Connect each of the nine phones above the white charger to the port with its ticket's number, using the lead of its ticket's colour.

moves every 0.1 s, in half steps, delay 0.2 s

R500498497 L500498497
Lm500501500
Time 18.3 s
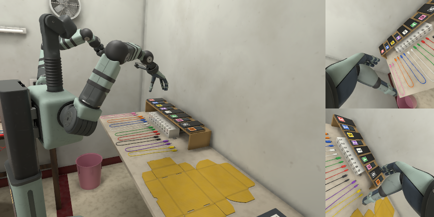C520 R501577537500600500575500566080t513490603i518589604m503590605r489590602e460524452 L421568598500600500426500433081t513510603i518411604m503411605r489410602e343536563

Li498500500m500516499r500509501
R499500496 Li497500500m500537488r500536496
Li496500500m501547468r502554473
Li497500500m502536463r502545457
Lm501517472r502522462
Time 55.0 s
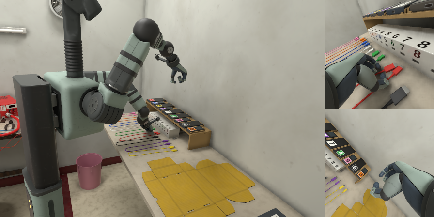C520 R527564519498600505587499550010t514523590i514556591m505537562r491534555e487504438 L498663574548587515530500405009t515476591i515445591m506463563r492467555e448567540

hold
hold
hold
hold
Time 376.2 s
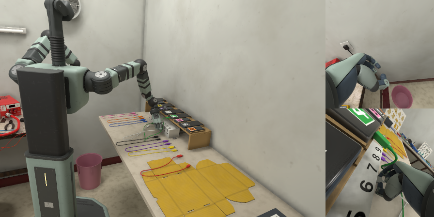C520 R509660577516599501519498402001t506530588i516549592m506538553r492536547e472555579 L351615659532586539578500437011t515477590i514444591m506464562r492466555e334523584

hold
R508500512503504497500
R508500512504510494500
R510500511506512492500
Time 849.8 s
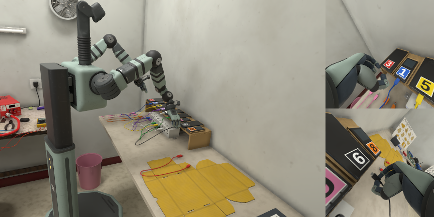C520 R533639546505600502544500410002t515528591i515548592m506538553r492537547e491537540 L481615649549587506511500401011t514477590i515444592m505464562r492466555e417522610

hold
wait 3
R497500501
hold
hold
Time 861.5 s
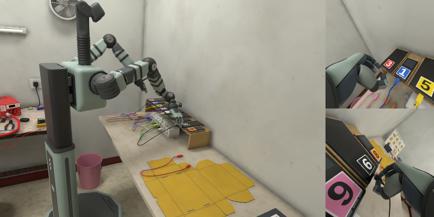C520 R537638548506598483544482412000t513531589i516548592m506538553r492536547e485548551 L481614648549587506511500401011t514477590i515444592m505464562r492466555e417522610

hold
hold
hold
hold
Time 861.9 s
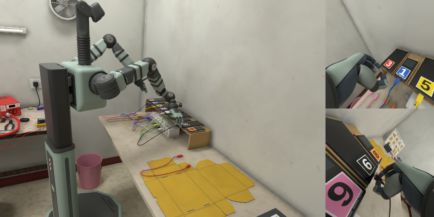C520 R537638548506598483544482412000t513531589i516548592m506538553r492536547e485548552 L481614649549587506511500401011t514477590i515444592m505464562r492466555e417523610

hold
hold
R501498503
R500500500t506519489
R498500499500498500500
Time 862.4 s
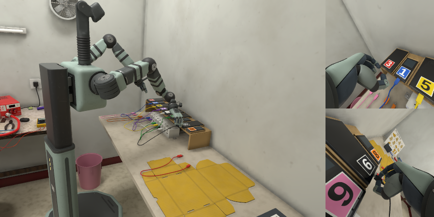C520 R537638548506598483544482412000t513531589i516548592m506538553r492536547e485548552 L481614649549587506511500401011t514477590i515444592m505464562r492466555e417523610

R498498499
R496498498
R497498496498498499500
hold
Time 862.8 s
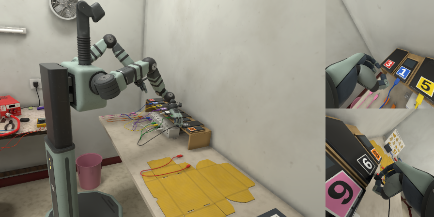C520 R537639548506598483545482412000t514531589i516548592m506538553r492536547e485548551 L481615649549587506511500401011t514477590i515444592m505464562r492466555e417523610

R497500496498500499500
R497500496498500499500
hold
R498498499
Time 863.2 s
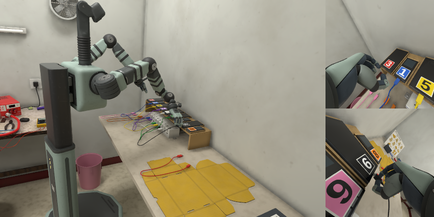C520 R537639548507598482545481413000t515530589i516548592m506538553r492536547e485548552 L481615649549587506511500401011t514477590i515444592m505464562r492466555e417522610

Rt504520490i506478480
hold
hold
hold
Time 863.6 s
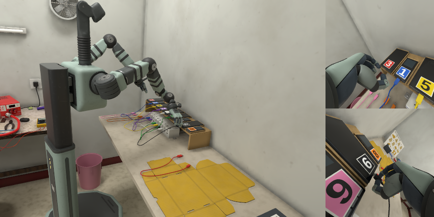C520 R537639548507598481545480413000t515530589i515548592m506538553r492536547e485548552 L481615649549587506511500401011t514477590i515444592m505464562r492466555e417522610

R501498498500502500500
hold
R502500501500504500500
hold
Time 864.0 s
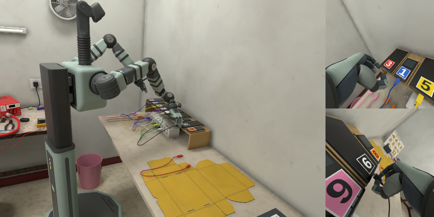C520 R537639548507598481545480413000t516530590i515548592m506538553r492536547e485548552 L481615649549587506511500401011t514477590i515444592m505464562r492466555e417522610

R504498502501506498500
R504498500501506498500
R504498500
hold
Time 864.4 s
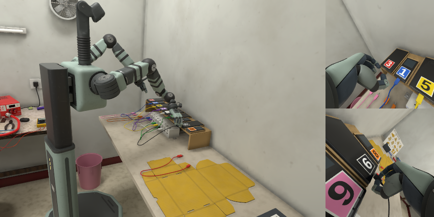C520 R537639548506598481542480411000t516530590i515548592m506538553r492536547e485550553 L481614649549587506511500401011t514477590i515444592m505464562r492466555e417522610

hold
R505498498504498502500
R505498498505494503500
R506498496507494504500
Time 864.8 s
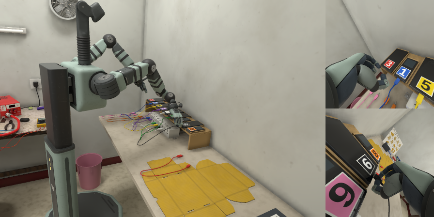C520 R537639548506598481541480411000t516530590i515548592m506538553r492536547e485550553 L481614649549587506511500401011t514477590i515444592m505464562r492466555e417522610

R505498498507494504500
hold
R503498499503498499500
hold
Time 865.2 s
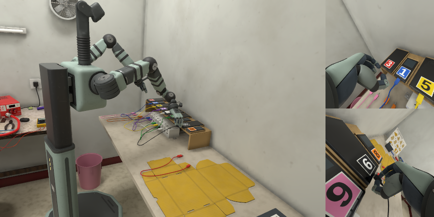C520 R537639548504599485545485412000t515530590i515548592m506538553r492536547e487547550 L481614649549587506511500401011t514477590i515444592m505464562r492466555e417523610

hold
hold
hold
hold
